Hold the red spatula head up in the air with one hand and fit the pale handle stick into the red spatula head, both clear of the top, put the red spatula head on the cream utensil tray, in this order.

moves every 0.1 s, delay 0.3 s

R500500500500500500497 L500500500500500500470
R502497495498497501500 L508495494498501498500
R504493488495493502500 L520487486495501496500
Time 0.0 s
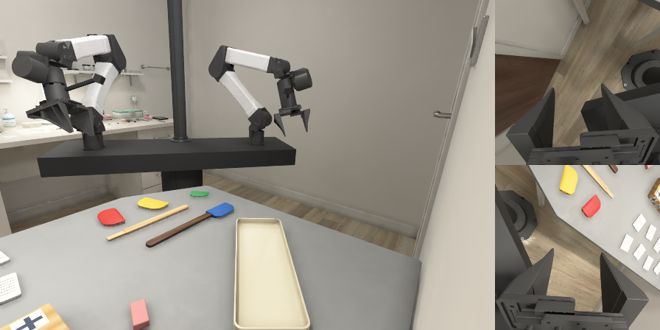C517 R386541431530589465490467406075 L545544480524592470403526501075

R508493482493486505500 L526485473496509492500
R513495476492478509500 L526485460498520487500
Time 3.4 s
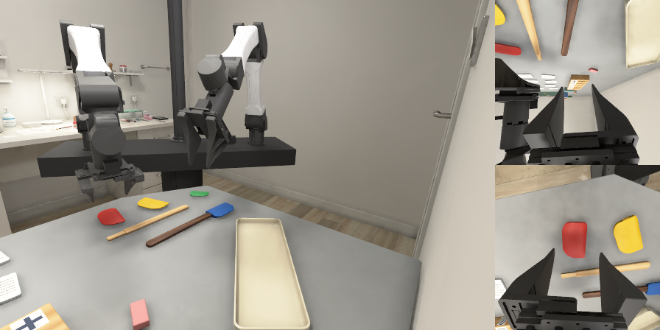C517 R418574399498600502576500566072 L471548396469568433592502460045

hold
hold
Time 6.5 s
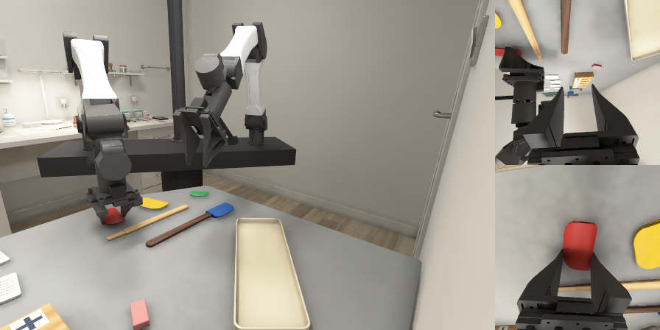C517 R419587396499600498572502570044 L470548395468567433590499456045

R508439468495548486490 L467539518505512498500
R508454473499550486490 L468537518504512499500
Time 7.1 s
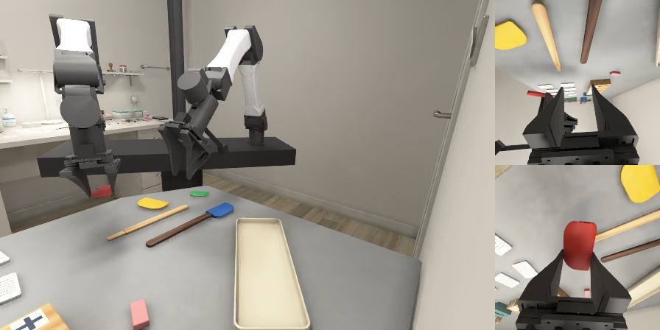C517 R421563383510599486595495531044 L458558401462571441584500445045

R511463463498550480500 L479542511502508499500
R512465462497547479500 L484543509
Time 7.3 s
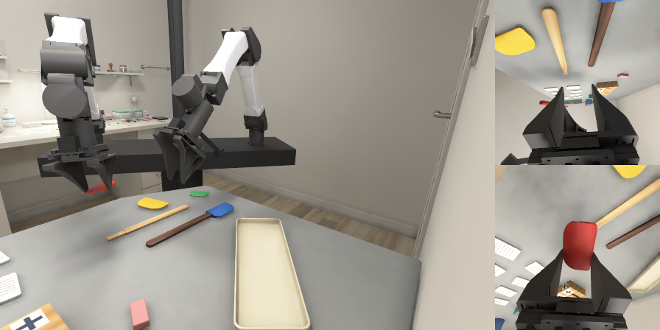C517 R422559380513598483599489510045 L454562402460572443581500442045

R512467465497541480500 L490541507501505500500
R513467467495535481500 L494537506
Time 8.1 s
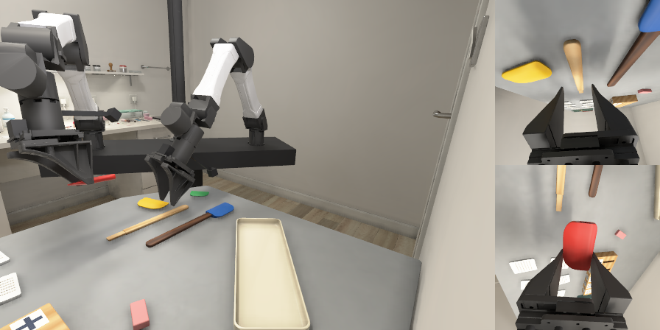C517 R425550366520594472579468448045 L448577405457574448578501437045

R504474491
hold
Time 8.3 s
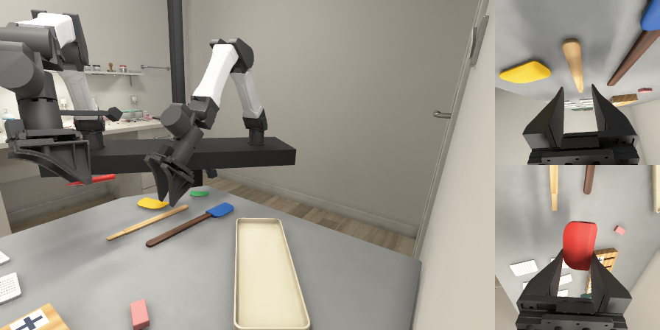C517 R425550365520594472576467445045 L448577405456573447577500437045

L499512504
L496509497500500500500
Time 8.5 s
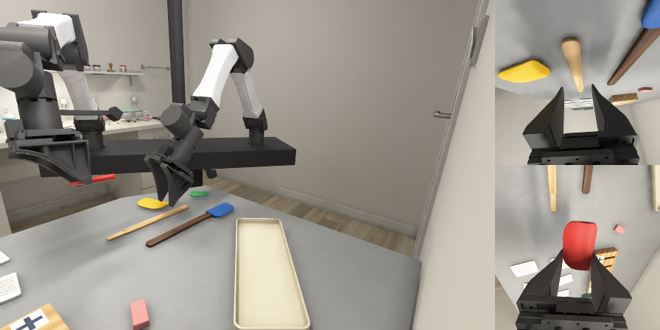C517 R425550365521594472576466444045 L448577404456572447577500437045

L493506488498498501500
L489507483497497502500
L486508478496496504500
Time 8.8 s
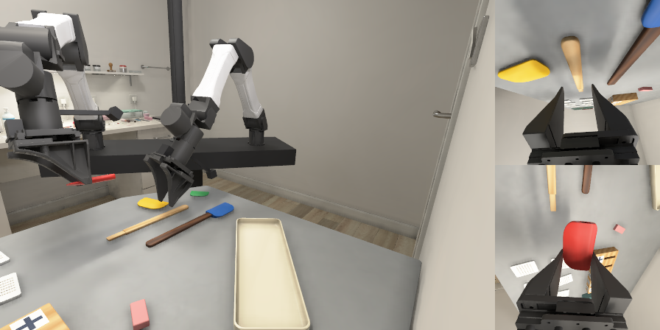C517 R425550365521594472576466444045 L448577404456573447577500437045

L484510477
L486513480
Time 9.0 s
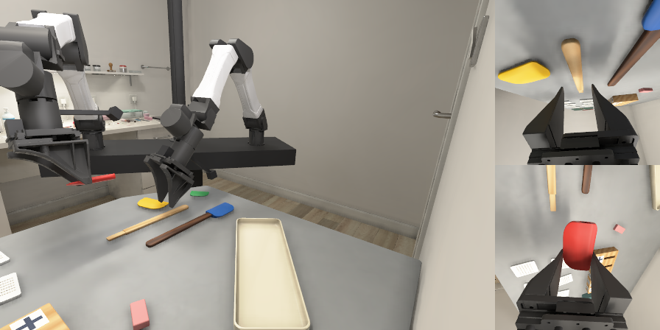C517 R425550365521594472576466444045 L448578404457573447578500437045

L489515486
L492515490
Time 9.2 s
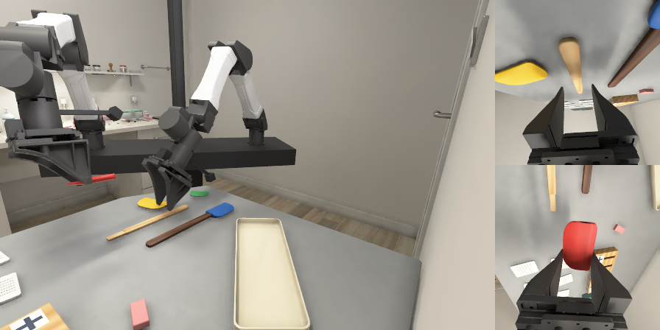C517 R425550365521594472576466444045 L446579401456571445578501438045

L494513493
L494510493
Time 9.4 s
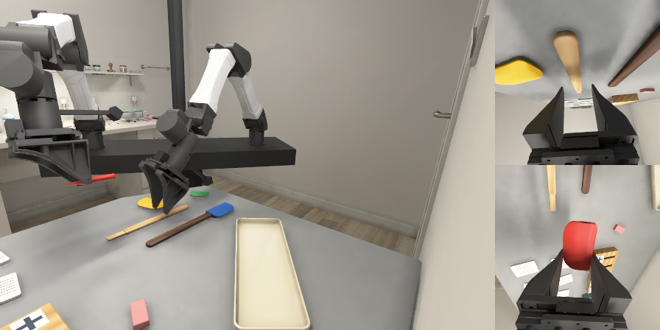C517 R425550365521594471575466444045 L445581400456570445579501438045

L494510493498498501500
L495510494499498501500
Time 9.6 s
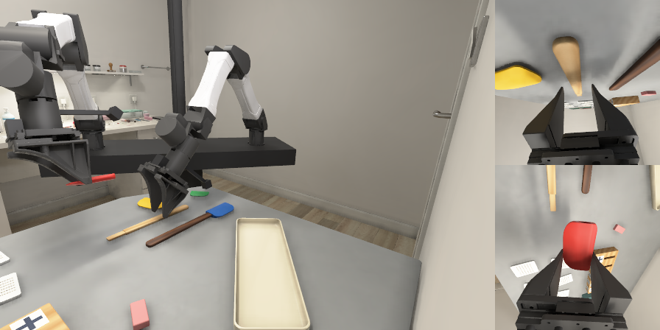C517 R425550365521594471575466444045 L445583400456571445579501438045

L496512496500498500500
L498512499501498499500
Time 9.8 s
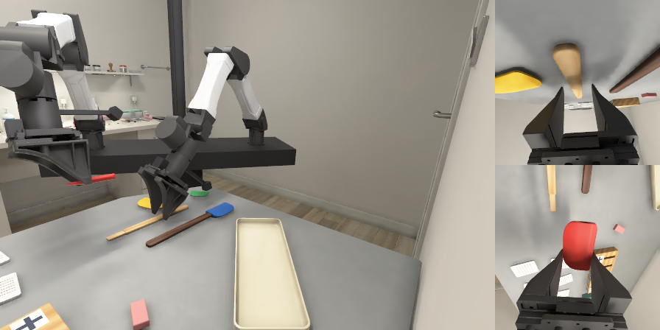C517 R425550365521594471575466444045 L445584400456571445579501438045

L499514500502498499500
L500517502503498498460
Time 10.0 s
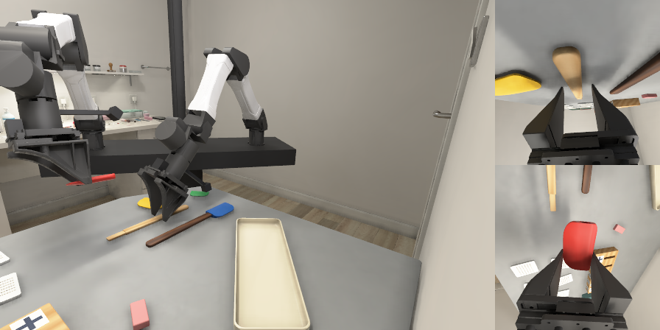C517 R425550365521594471575466444045 L445585399456571445579501439045

L501519504503498498460
L502520505504498497468
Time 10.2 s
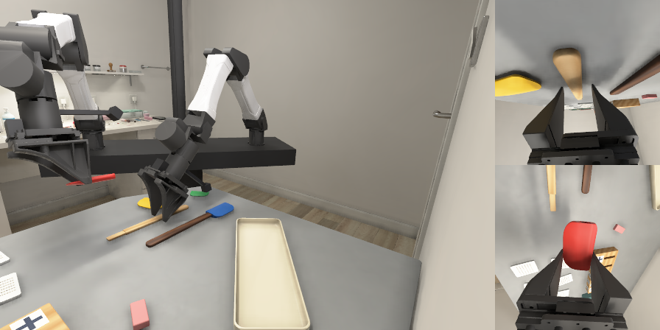C517 R425550365521594471575466444045 L445585399456571445579501439045

hold
hold
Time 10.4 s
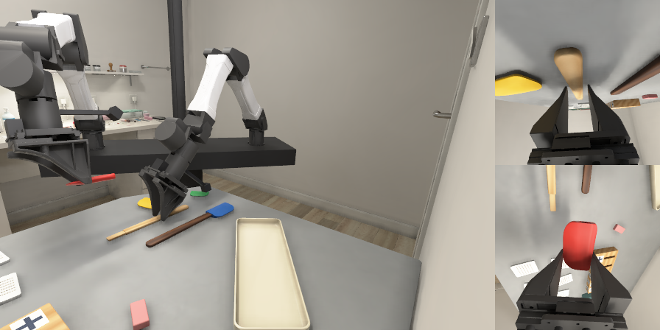C517 R425550365521594471575466444045 L444585399456571445579502439019

R503494498499502498500 L503489497499499500500
R503512504505502501500 L504461490495499502500
R503522506508504503500 L515445494494500499500
R502530507510505504500 L527434502493501495500
R500537507512506505500 L540428510490503491500
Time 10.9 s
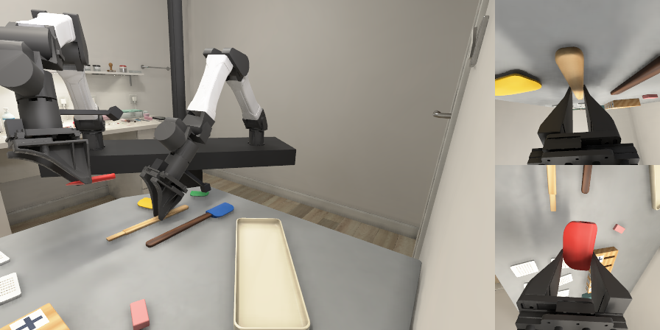C517 R425550365521594471575466444045 L444585399456571445579502439019

R500539509513507506500 L553435517488505487500
R502536516513506506500 L561452524488506483500
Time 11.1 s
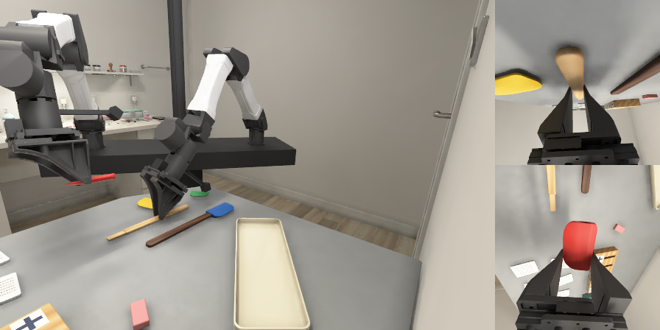C517 R426551366520594473575467443045 L445581399456571445579501439019

R505528519511506506500 L562469527490507480500
R511506514503504502500 L553480522491507480500
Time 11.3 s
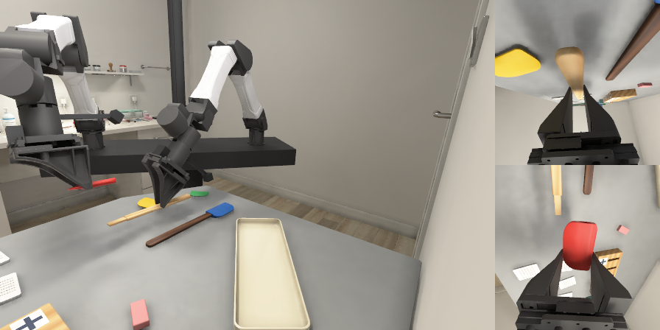C517 R426556366518596477574471439045 L449569399456567441579497438019

R515487506496503499500 L538482513492506482500
R514483503494502498500 L516478500491506487500
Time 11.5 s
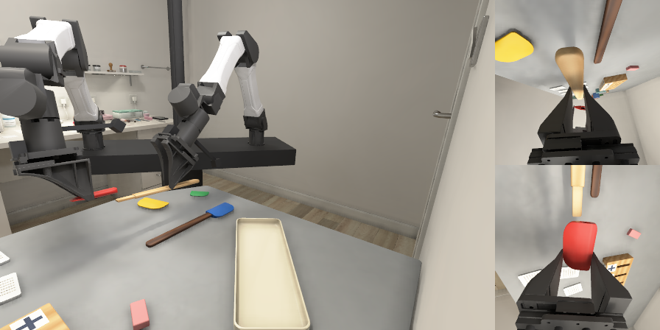C517 R425561368515597482573477436045 L457561402458566437577488437019

R511481499 L499474491491505492500
L494477490
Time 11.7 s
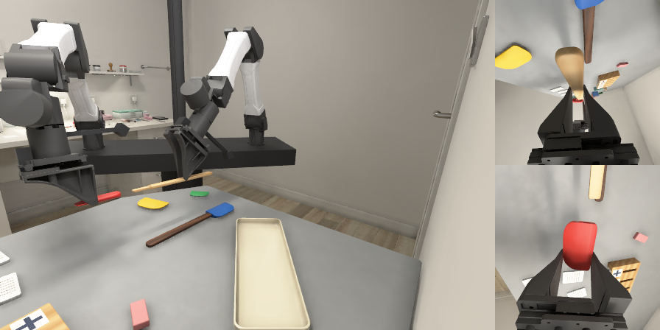C517 R427561370514598484573479435045 L464559405462567436574480436019

hold
hold
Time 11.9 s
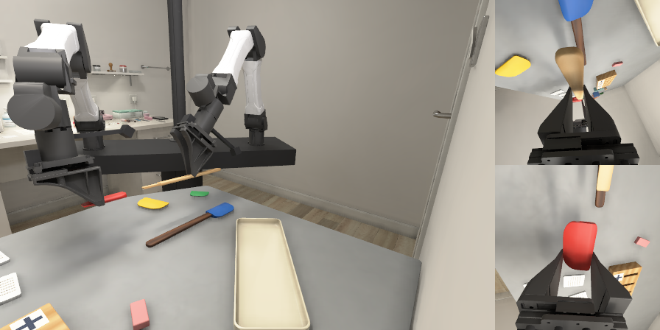C517 R428563372513598485573480434045 L466557406464567435571474435019

R504485495495502498500 L496484493496501499500
hold
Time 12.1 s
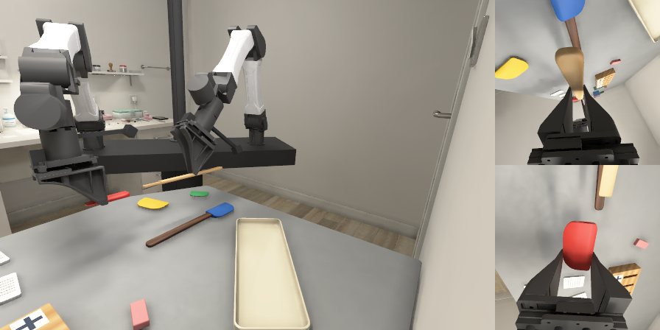C517 R429561371514598483573478435045 L466556405465567434570472434019

L499488496
R505487497496501498500 L499490497498500499500
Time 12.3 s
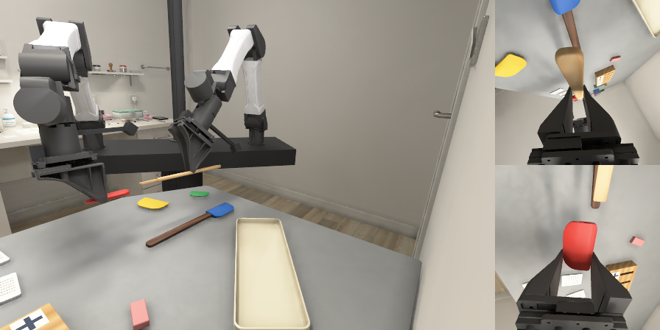C517 R429561371514597482572477435045 L465554404464566434569471434019

R512490504499499497500 L502500503502498501500
R521493511501498496500 L504510509507495502500
R525493514502497496500 L505513512509494502500
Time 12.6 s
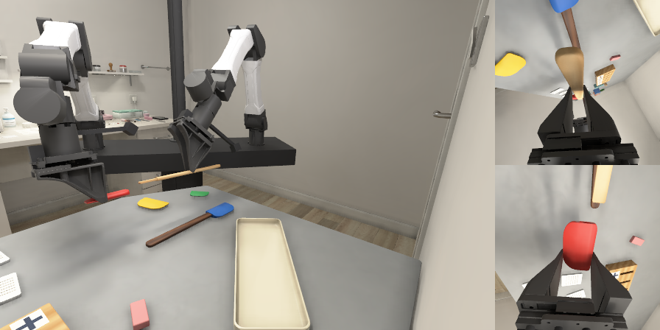C517 R429561371514597482572477434045 L465555404464566434569471434019

R526493515502497495500 L505514513510494503500
R521493512
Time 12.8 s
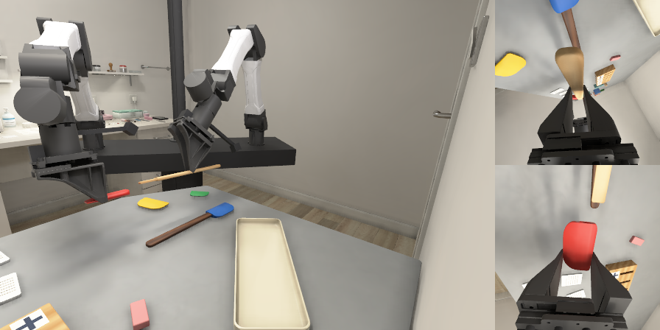C517 R430561371515597482572477435045 L465555404464566434570472434019

L503510509507496501500
R507494504
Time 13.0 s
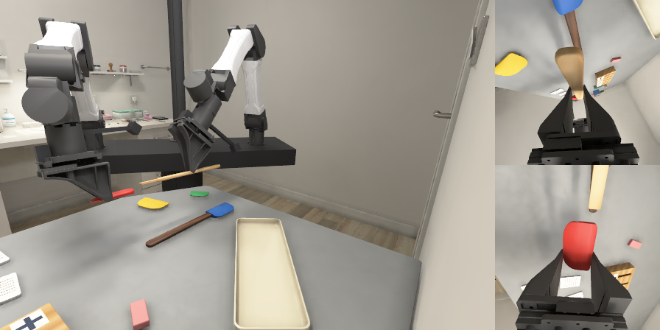C517 R434561373516597483573477436045 L465556405465567435571475435019

hold
hold
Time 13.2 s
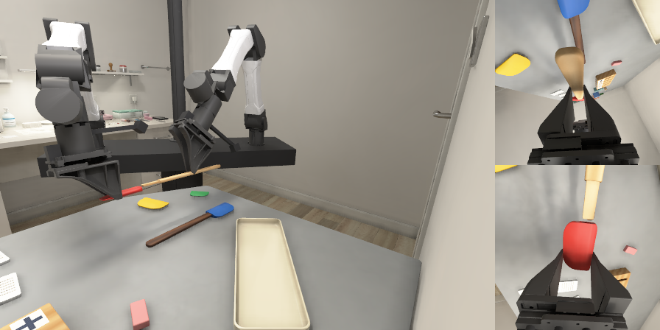C517 R436560375517597484574476437045 L465557406465569436572477435019

hold
R506494503500499499500 L501503500501499500500
